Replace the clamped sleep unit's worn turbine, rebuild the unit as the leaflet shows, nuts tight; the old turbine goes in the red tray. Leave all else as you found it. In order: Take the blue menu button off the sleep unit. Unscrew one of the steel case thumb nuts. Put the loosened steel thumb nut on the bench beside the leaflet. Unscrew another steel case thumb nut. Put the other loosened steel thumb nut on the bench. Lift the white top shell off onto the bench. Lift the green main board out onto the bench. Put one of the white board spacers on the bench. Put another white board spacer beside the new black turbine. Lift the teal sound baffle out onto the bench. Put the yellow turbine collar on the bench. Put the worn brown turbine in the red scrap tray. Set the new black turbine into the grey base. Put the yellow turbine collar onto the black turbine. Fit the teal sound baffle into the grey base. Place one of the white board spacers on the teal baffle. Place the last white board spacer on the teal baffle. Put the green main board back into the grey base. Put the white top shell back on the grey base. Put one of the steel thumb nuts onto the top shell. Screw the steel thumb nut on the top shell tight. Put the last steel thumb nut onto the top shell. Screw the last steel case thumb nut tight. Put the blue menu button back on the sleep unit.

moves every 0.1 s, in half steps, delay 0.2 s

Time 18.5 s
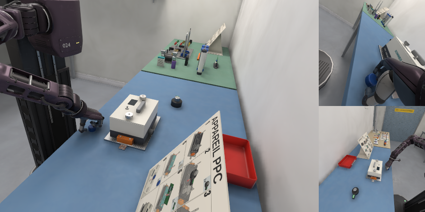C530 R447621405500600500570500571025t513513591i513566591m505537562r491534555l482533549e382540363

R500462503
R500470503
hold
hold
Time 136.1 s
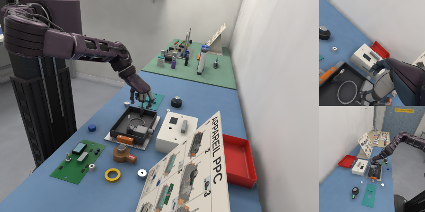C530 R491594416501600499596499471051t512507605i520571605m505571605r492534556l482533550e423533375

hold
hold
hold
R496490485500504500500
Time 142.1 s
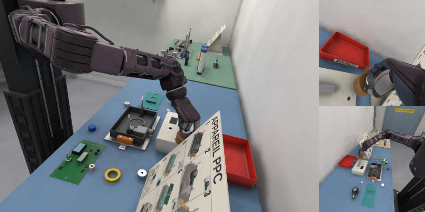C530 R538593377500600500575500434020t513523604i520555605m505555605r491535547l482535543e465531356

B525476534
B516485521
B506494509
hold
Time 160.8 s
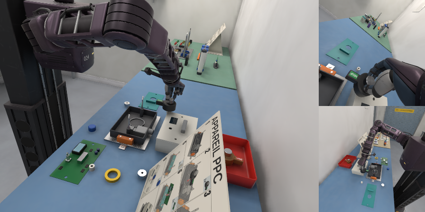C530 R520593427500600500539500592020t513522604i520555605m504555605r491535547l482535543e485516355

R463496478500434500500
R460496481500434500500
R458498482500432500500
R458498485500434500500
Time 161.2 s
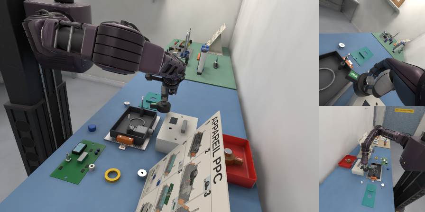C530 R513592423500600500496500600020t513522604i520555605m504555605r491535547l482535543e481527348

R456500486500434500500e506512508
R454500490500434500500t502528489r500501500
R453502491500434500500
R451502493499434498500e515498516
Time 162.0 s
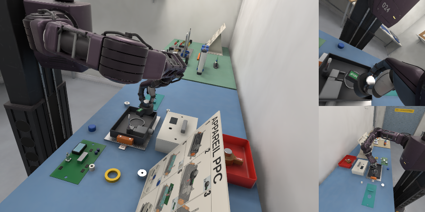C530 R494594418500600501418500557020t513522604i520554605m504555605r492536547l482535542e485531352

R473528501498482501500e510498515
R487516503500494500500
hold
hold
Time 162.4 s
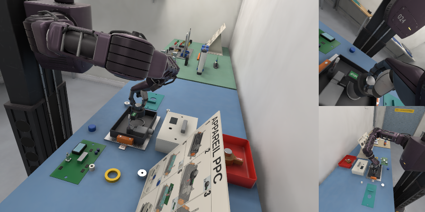C530 R489598418500600501409499542020t513522604i520554605m504555605r492536547l482535542e487531355

R498498501
hold
R498506501496496501500
R500516503491492502500
R498526504493492501500
R498528504
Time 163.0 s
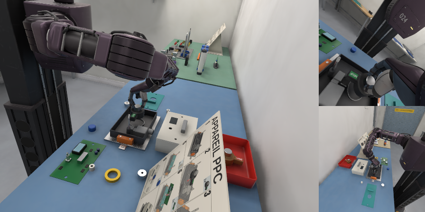C530 R489600418499600498408500540020t513522604i520554605m504555605r492536547l482535542e488531356

R498526501
R498520501
R498516501
R497514502
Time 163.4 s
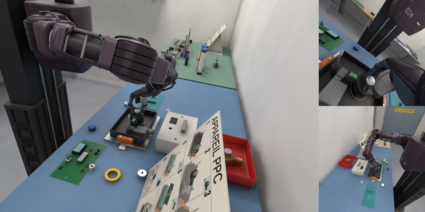C530 R489605418499600497408500538020t513522604i520554605m504555605r492536547l482535542e489535358

R497514502
R500512503
R500508503
hold
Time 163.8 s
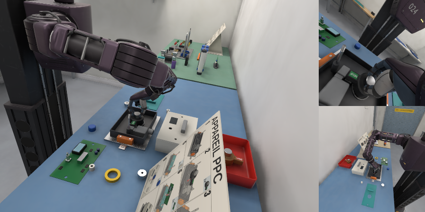C530 R489608418499600497408501538020t513522604i520554605m504555605r492536547l482535542e489536358

hold
R498500501t501524491i498488496m500488494
Rt500511498i499495499m500495498
Rt500499500i500501500m500501500
Rt500497500i500503500m500503500
Rt500496500i500505500m500505500
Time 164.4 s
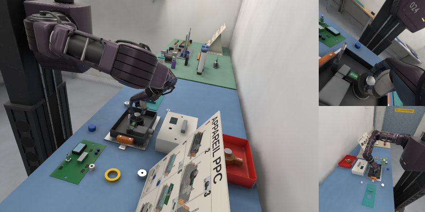C530 R489609418499600497408500538022t512521605i519555605m504556605r492536547l482535542e489537358

Rt500487500i500515500m500514500r500500502l500499503
Rt500476500i500524500m500525500r500499503
Rt500480500m501521500r500498506l501498505
Rt500488499l500499502
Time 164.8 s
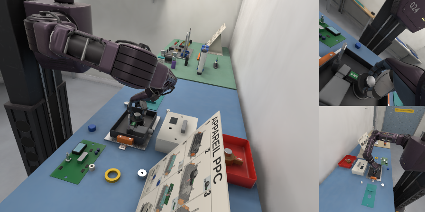C530 R489609418499600497408501538048t512509605i520569606m504569606r492536549l482534544e489537358

Rt500497499m501503499r500500503
Rr500500502l500500501
Rr500500502
hold
R498488501l500500501
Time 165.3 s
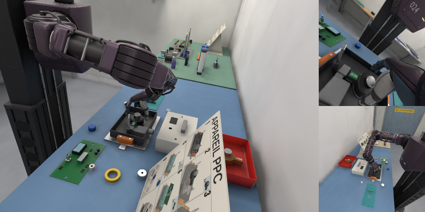C530 R489609418499600497408501538071t512497604i519581605m505581605r492534554l482533548e489537358

R498476501r500500501l500500501
R503466490l500500501e495476491
R510464477l500500501e488470481
R516470462e486470478
R518478458e486472483
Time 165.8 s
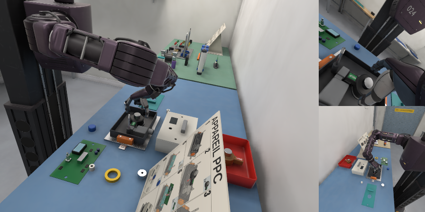C530 R489604416499600497408501538071t512497604i519581605m505581605r492534555l482533549e488533356

R514486469l501500501e490476487
hold
hold
hold
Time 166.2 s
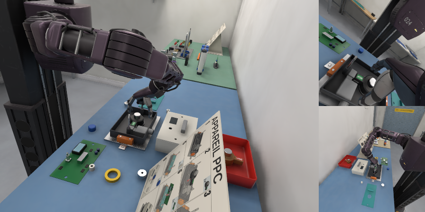C530 R492600409499600497408500538071t512497604i519581605m505581605r492534556l482533550e486528353

hold
B498502498
B492508488
B483518473
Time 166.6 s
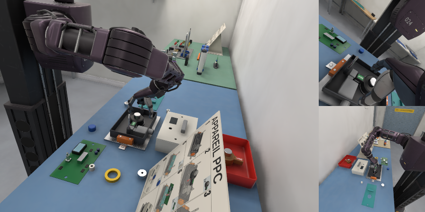C530 R493600409499600497408501538071t512497604i519581605m505581605r492534556l482533550e486528354

B473528457
B465536446
B461542439
B460544437
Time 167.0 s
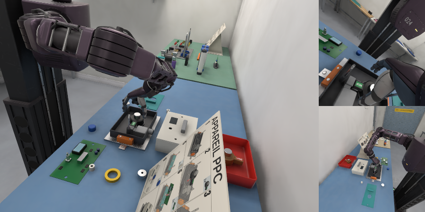C530 R482601411499600497412500547071t512497604i519581605m505581605r492534556l482533550e466528357

B462542439
B466537445
B473529456
B481520470
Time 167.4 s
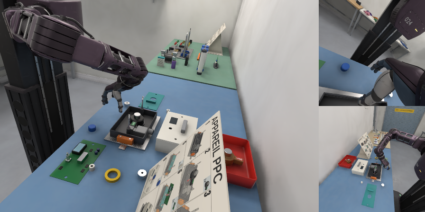C530 R460600419499600497422501562071t512497604i519581605m505581605r492534556l482533550e436528368

B491509485
hold
R505502496501500502500
hold
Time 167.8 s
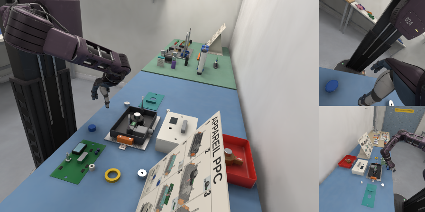C530 R452600423498600497427501568071t512497604i519581605m505581605r492534556l482533550e426528372

hold
R498498507
hold
hold
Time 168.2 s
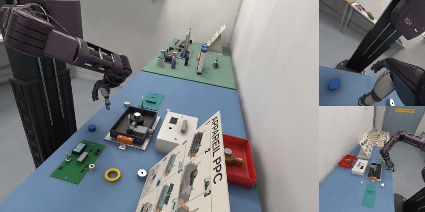C530 R452600422498600498427500568071t512497604i519581605m505581605r492534556l482533550e427528372

R505490486500510500500
R511480471500522500500
R517480456500542500500
R519488450500556500500
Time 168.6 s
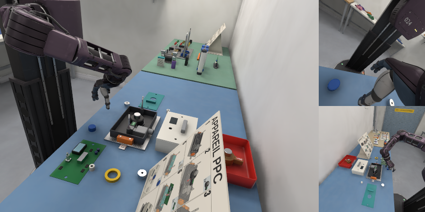C530 R453599420498600498430500571071t512497604i519581605m505581605r492534556l482533550e424528370

R521494446500564500500e444498470
R522498444499564498500e443496473
R521500446499564498500e446500476
R521502446499564498500e448502479
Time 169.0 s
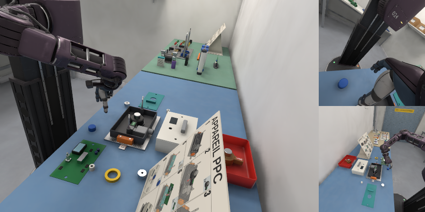C530 R457597410497600499461500592071t512497604i519581605m505581605r492534556l482533550e414528365

R520504444500566500500e451502483
R522504444500566497500
R521506446499564498500
R521506446499564498500
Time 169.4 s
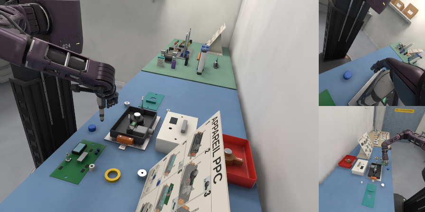C530 R461598398497600500506500600071t512497604i519581605m505581605r492534556l482533550e404528361

R521508446499564498500e459516489
R521508446499564498500e463514491
R520508444499564498500e468500495
R520508444499566498500e476498496
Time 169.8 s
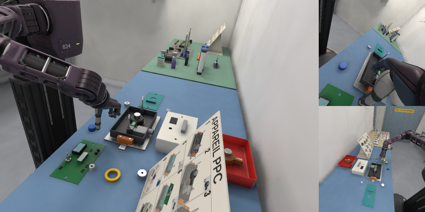C530 R466599387498600501548500588071t512497604i519581605m505581605r492534556l482533550e396531359

R521510446499566498500e476506496
R521512446499564498500
R521514446499564498500e486506498
R521512446499564498500e492506499
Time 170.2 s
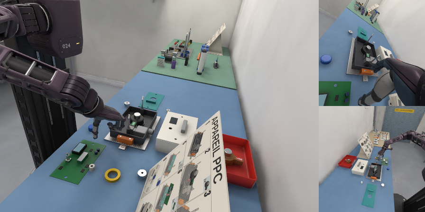C530 R470601375499600501582500558071t512497604i519581605m505581605r492534556l482533550e392531359

R521514446500566500500e496514498
R521514446498566501500e506506501
R521520446498566501500e513512500
R523524449497562500500e518516501
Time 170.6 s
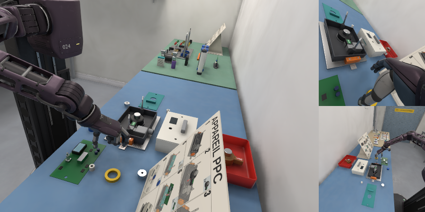C530 R474604363500600501599500517071t512497604i519581605m505581605r492534556l482533550e392532359

R518528455499550498500
R514528466499532498500
R508520481500516500500
R502510493498508501500
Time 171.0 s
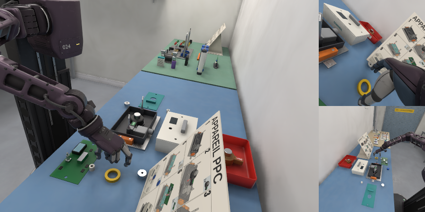C530 R478609353500600501598500479071t512497604i519581605m505581605r492534556l482533550e396536359

hold
hold
hold
R498510501t500506500i500494500m500494500
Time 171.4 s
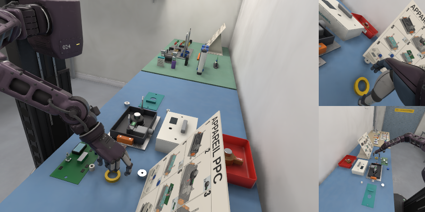C530 R478612351500600500597500474071t512497604i519581605m505581605r492534556l482533550e397536359

R498520501
R500526503t500506500m500494500
R500524503t500506500i500495500m500495500
R497526502t500506500i500494500m500495500
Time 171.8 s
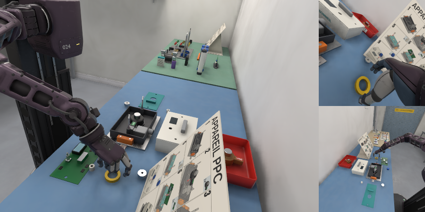C530 R478614351500600500597500474061t512502604i519576605m505576605r492534556l482533550e397538359

R498524501t500506500m500495500
Rt500505500i500495500m500495500
R500504503t500505500i501495500m500495500
Rt500505500i501495500m500495500
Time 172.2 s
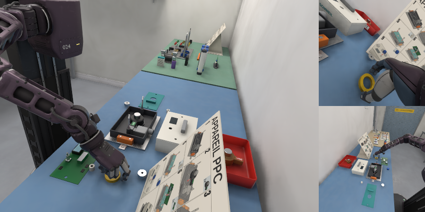C530 R478619351500600500597500474049t512509604i519570605m505571605r492534556l482533550e399541360

Rt500504500i500495500m500495500
Rt500499500i499500500m500496500
Rt501503500i499499500m500499500
Rt501512498i500495499m500497499r500500498l500500499
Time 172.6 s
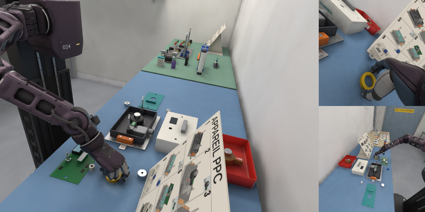C530 R478620351500600500597500474042t512511604i520566605m505566605r492534556l482533550e399541360

Rt502521496i500490498m500493498l500500498
Rt501522496i499489499m500491498r500500497
R500496503t501521496i499488499m500490498l501500498
R500478503t501518497i499489499m500491498r500500498l501500498
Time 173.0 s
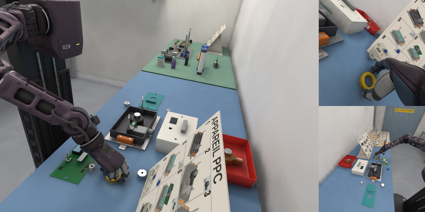C530 R478620351500600500597500474039t513514604i520566605m505565605r492534554l482533549e399541360

R500456503t501514498i499491499m500493499r500500498
R500432503r500500498l500500498
R499418506r500500498l500500498e478460494
R501422514m500493498r500500498e482462499
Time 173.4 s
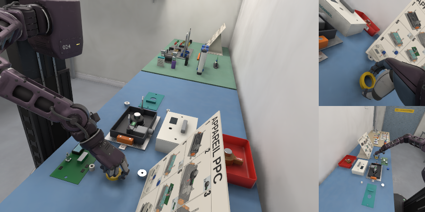C530 R478614351500600500597500474039t512513604i520565606m505565605r492534552l483533547e396537359

R505436529e489470499
R508450559r500501498l500501498e497482500
R514454586e507480502
R517460606t501517497
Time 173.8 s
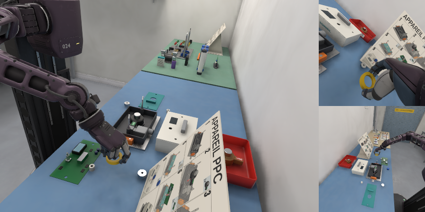C530 R479600355500600500597500474039t512513604i520565606m505564605r492534550l482533545e394531359

R520464614t501519496i499490498m500492498r499501499l500501499
R520468616t502521496i499489498m500491498
R520474616t502522495
R519480618r500501499e559484517
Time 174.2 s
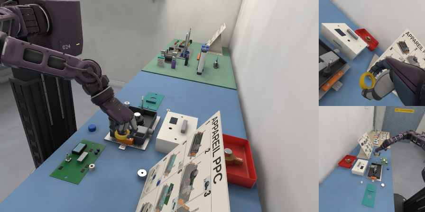C530 R483592375500600500597500474039t512513604i520565605m505564605r492535548l482535543e400528360

R519482618m500491497e571486526
R519486618e575492530
R520494616e581496538
R517504603e574502539
